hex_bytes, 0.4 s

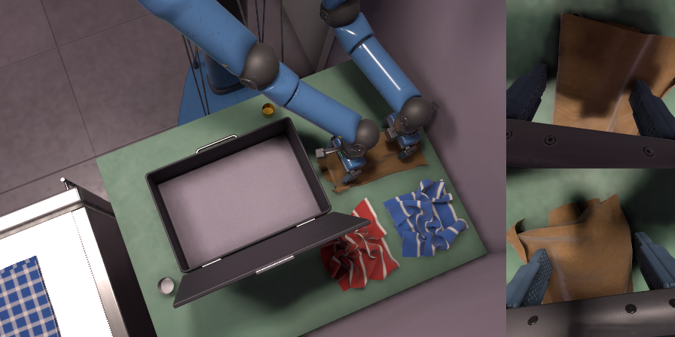R 249 1322 319, -10 99 -8, -39 4 92, 94. L 415 1322 391, 6 100 -2, 39 -4 -92, 94. Base. Camera 1339, 0 97 22, 100 0 0

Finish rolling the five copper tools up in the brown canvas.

808805819800800800004801800812800800800000800800800
